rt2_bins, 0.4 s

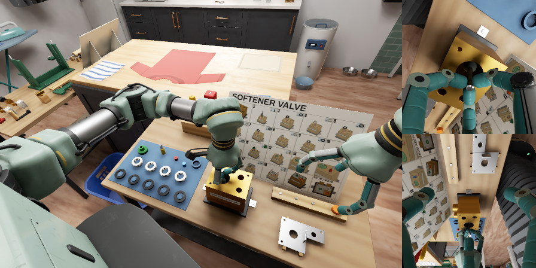R 515 -177 243, -8 26 -96, -97 20 14, 110, tips 0 -63 147, 55 31 147, -55 31 147. L 441 63 128, -1 0 -100, 22 98 -1, 7, tips 0 14 132, 10 -6 132, -8 -5 132. Base. Camera 178 -125 651, 49 49 -72, 64 -76 -8

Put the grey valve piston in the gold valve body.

0 128 128 128 128 128 128 58 128 128 128 128 128 128 128 128 128 127 130 145 128 128 128 177 128 144 130 142 119 130 113 119 130 128 128 128
